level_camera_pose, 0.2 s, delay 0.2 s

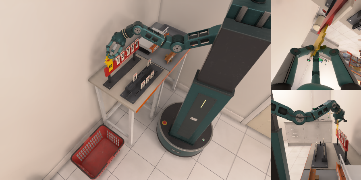R -133 818 851, -49 65 -58, 78 3 -63, 5, tips 0 -15 154, 7 4 152, -8 4 152. Base. Camera 1086, 3 81 59, 100 -3 0
R467705463451565442578503437005t500500500i500500500m500500500 B500500500

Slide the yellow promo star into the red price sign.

R467699463451565442578503437019t500492499i509505500m489506499
